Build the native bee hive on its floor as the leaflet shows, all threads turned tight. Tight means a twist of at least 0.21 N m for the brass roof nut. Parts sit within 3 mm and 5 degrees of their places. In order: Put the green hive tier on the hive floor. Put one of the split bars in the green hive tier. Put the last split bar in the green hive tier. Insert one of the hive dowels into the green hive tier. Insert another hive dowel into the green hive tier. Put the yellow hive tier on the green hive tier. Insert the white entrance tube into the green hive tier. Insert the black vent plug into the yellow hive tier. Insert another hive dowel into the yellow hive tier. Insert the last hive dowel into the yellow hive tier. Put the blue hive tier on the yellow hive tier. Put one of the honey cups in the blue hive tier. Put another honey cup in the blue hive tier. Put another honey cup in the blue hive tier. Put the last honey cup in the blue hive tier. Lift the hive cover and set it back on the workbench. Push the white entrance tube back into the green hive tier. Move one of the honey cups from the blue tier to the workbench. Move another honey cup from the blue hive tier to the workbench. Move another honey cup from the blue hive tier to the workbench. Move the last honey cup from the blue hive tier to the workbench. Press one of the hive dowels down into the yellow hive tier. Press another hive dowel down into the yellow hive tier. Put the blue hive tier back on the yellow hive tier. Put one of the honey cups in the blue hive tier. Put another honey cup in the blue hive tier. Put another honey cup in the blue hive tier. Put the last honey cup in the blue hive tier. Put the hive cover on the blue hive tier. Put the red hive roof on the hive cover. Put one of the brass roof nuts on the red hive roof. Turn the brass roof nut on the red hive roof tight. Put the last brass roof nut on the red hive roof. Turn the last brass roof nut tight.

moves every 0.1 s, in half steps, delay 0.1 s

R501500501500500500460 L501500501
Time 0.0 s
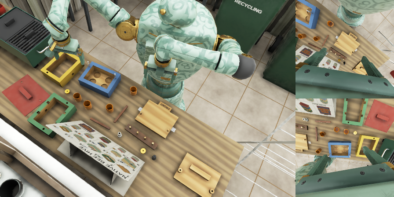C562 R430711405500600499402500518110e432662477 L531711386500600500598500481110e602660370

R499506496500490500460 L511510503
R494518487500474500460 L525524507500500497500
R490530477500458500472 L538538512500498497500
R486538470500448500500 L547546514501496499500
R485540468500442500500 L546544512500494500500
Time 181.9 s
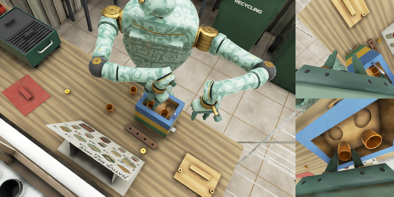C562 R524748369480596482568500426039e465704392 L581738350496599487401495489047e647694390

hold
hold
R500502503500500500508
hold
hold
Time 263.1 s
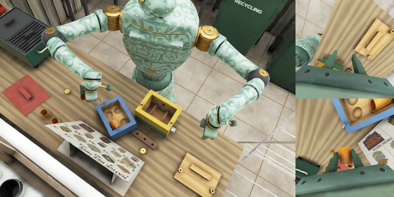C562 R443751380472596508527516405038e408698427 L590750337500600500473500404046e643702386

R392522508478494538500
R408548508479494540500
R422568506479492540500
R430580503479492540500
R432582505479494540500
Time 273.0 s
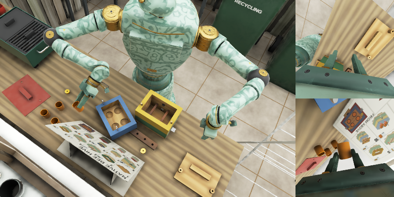C562 R431762372445552435551460424039e401717443 L590750337500600500473500404046e643702386

R453554510520478549500
R457552509517480546500
R470546508512486532500e501508499
R486540505508492517500
R494526503504496507500
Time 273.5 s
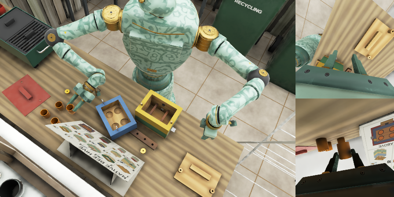C562 R420776374438539432572497431039e400721446 L590750337500600500473500404046e643702386

R497514500
R499504501500500500500
hold
hold
hold
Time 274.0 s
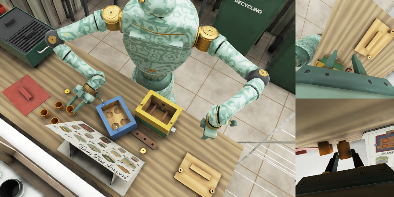C562 R419780374437538432574501432039e401722445 L590750337500600500473500404046e643702386

R501508501
R501516501
R500520500
R500516500
R501512501501500501500
R501508501
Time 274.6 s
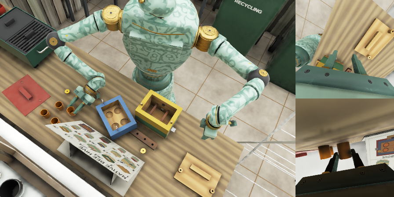C562 R419783374437538432574500432039e402724444 L590750337500600500473500404046e643702386

R500504500
R500504500
hold
hold
R501500501500500500513
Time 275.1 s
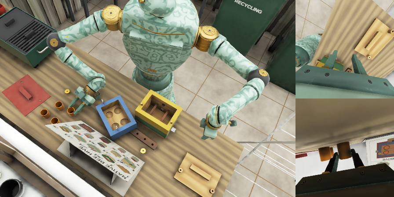C562 R419785374437537432574501432039e402725443 L590750337500600500473500404046e643702386

R503496503 L496498501500500500460
R508484509 L474496510499500501460
R516472518 L449494521499500501463
R521466524 L428494530
R523464522500502494494 L412492534
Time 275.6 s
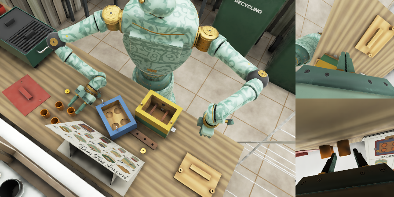C562 R420782376437538432574501432052e402725444 L585749339500600499474499404000e641703384

R524466508498510477500 L406490536
R526466496494518460500e499482496 L407490538
R529468487493524450500e499478490 L409492536
R529468485492526446500e498476491 L415494534
R529468485493528444500 L438504526
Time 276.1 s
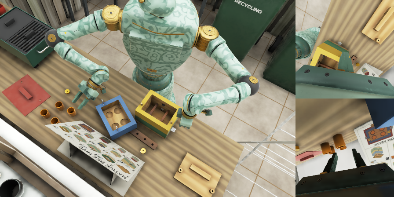C562 R427773377441551437564482425046e401721445 L562747348500600499474499404000e628702376

R530468486494528446500 L464514516
R533468486497530449500 L483514508
R533470486498534450500 L493506504
R536480484500536452500
R542492481501538453500 L499500501
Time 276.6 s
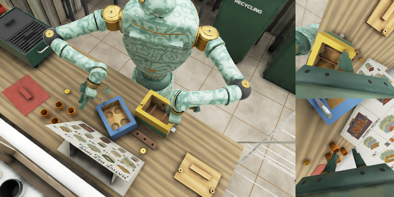C562 R435765373455573449526456414046e401716442 L552750352500600500474500404000e621704372

R544500480504540456500
R545502478505542458500
R548502478508544458500
R549502480509544459500e521488460
R546502480511544461500e522486462
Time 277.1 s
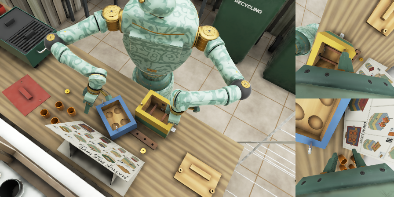C562 R447765368473590465475459413046e405714432 L551750352500600500474500404000e621704372

R546502480510546464500e523490463
R549502480515548465500e526496463
R549500480517548468500
R546500480519546470500
R543502482516544473500
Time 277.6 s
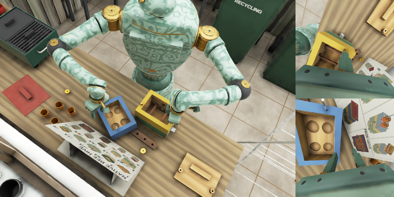C562 R459765362493599485431484430046e412712421 L552750352500600500474499404000e621704372

R533512486511532479500
R520522493508520488500
R509520498505510493500
R504510499
R503502500499500499500
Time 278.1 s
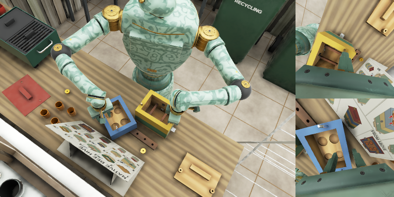C562 R467769359506600495414503449046e417713416 L552750352500600500473500404000e621704372

hold
hold
hold
L501506501
L501514501501500501500
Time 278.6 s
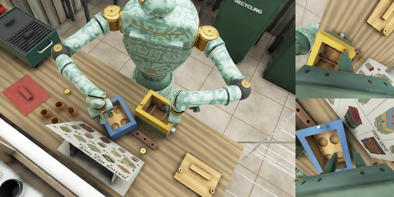C562 R467769359507600495414503449046e416714417 L552750352500600500473500404000e621704372

L501516501
L501514501
L501512501
L501512501
hold
